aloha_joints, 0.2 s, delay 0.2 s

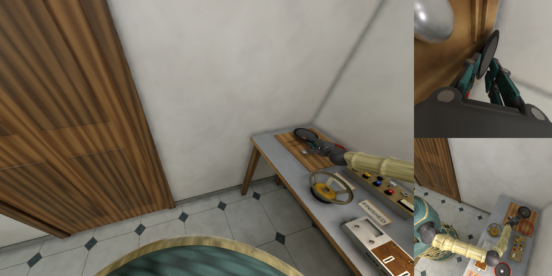R joints 106 58 42 90 -19 21 38, 951 -495 59, 92 8 -38, 38 3 93, 22. Torso joints 608. Base. Camera 133 19 666, 74 18 -65, 24 -97 0
[1.850, 1.019, 0.731, 1.576, -0.326, 0.373, 0.666, 0.19, 0.608, 0.000, 0.000, 0.000]

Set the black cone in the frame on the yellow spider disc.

[1.793, 0.970, 0.771, 1.494, -0.345, 0.356, 0.701, 0.19, 0.608, 0.000, 0.000, 0.000]
